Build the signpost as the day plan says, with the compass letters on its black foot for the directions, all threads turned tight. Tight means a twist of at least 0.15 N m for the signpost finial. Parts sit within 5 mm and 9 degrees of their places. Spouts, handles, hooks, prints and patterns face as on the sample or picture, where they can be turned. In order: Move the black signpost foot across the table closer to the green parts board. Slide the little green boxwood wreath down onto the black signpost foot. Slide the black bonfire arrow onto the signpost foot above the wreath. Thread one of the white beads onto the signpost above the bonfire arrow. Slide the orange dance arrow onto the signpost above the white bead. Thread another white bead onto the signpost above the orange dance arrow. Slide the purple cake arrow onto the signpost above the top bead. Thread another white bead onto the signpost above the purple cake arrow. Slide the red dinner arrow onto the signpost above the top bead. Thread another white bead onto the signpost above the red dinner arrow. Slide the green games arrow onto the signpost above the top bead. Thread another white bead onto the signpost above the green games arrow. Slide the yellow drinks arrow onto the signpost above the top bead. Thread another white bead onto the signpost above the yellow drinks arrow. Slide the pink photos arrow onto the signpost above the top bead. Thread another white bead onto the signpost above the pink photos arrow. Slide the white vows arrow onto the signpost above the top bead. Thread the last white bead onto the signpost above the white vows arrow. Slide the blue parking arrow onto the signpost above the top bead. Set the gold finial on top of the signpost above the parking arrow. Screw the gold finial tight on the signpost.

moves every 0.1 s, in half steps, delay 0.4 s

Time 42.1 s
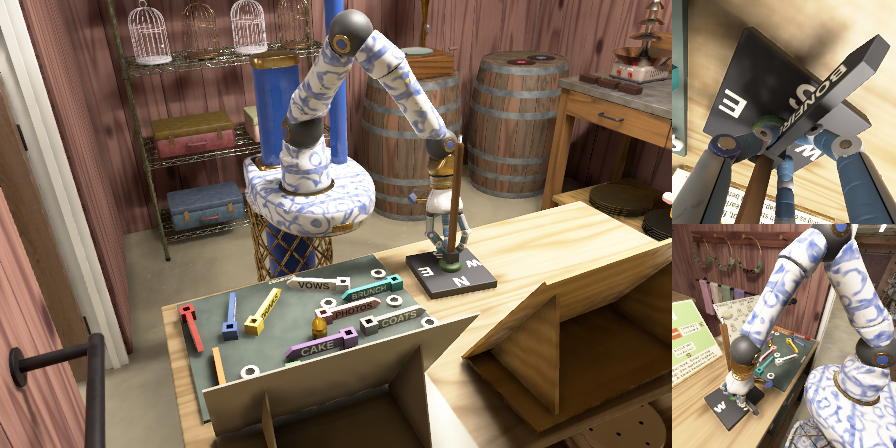C529 R563667523508597475594501534023t500487648i511511646m476516647e507544541

Rt500501500i499500500m501500500
Rt500499500i501500500m499500500
Rt500499500i502500500m498501500
Rt500498499i503501500m497501500
Rt500498499i504501500m497501500
Rt500488499i510503500m492503500
Rt500483499i514504500m488505500
Rt500485499i513505500m489505500
Ri509503500m494502500
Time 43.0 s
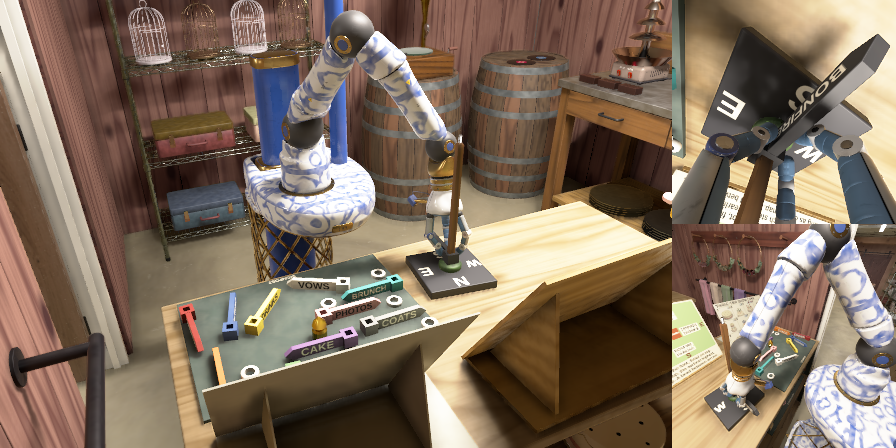C529 R563667523508597475594501534028t500484648i513512647m474518647e507544541

Rm499500500
Rm502498500
Rm503498500
Rm504498500
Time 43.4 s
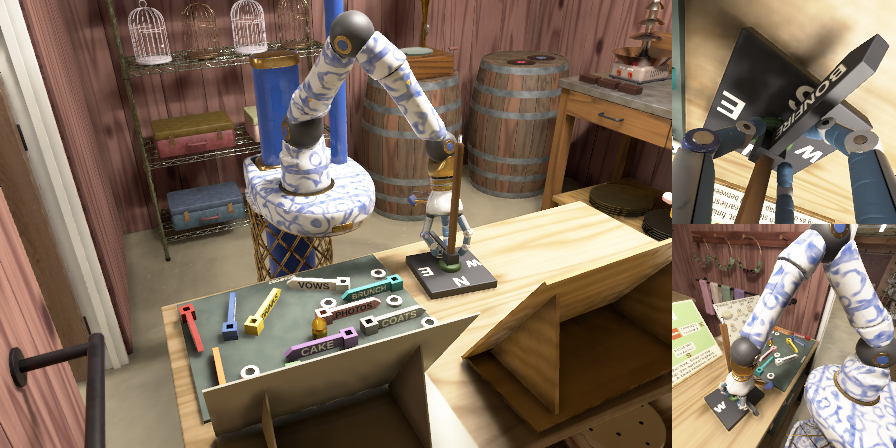C529 R563667523508597475594501534056t500467647i526517647m463522647e507544541

R498490507m504498500
R494474518m504497500
R481458531m504497500
R462454542497498500500
R440458531494496499500
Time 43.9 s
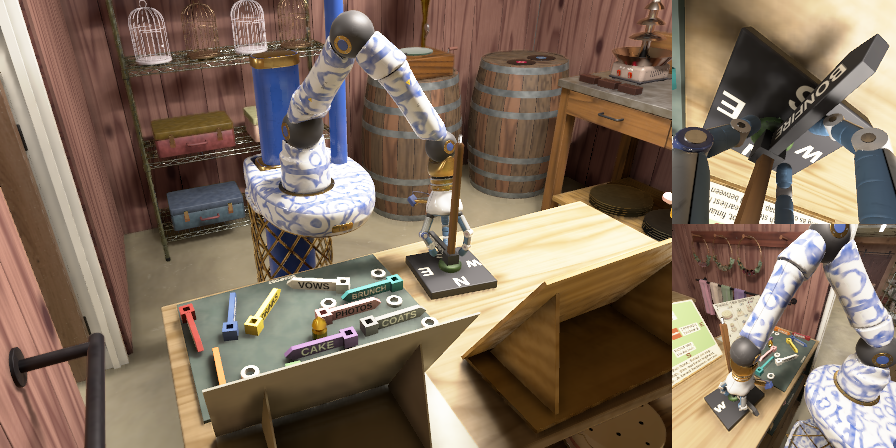C529 R563667523508597475594501534056t500466647i529517647m466520647e507543542

R421472505492494499500
R424488464490494498500
R446498428489494499500
R475506404489494499500
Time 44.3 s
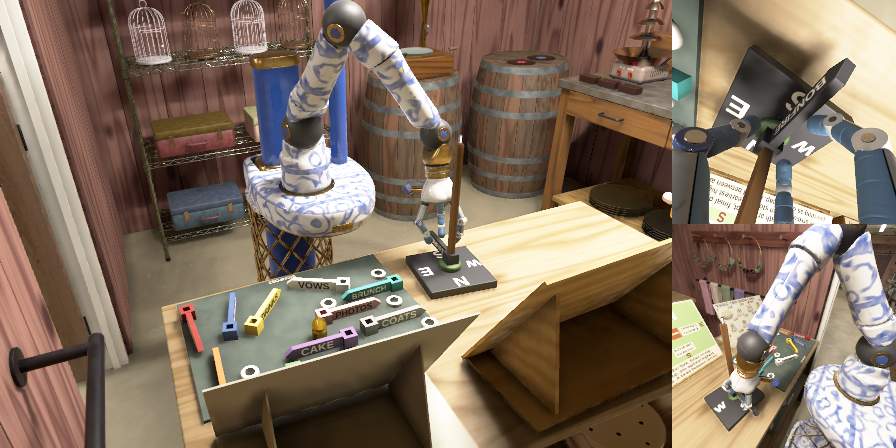C529 R557659529508596474594501535053t500466647i529517647m470517647e499535551

R494510396489494499500
R505512392487494497500e502524446
R510514393487492497500e505530444
R514516395487492497500
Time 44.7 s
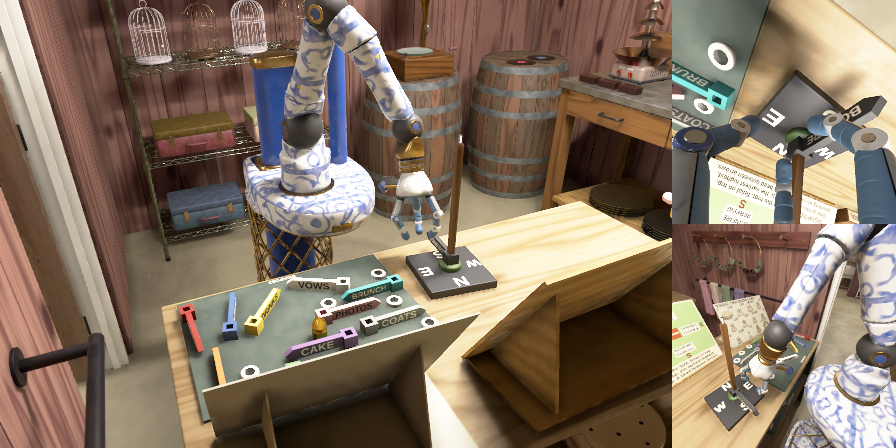C529 R544657520511594467592503539053t500466647i529517647m470517647e493532554

R519518394487494497500
R519520394486494496500
R516524396488494495500
R513526409489494496500
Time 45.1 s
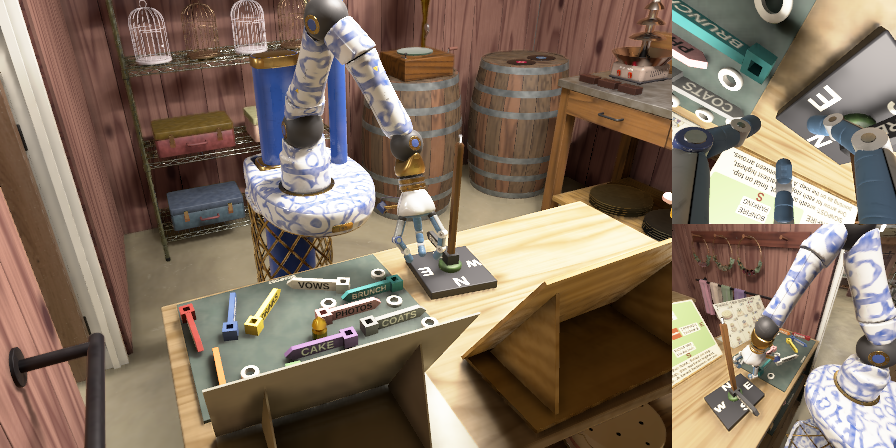C529 R546660498515591461590504543053t500466647i529517647m470517647e494538542

R507524430
R504516455
hold
R501500494
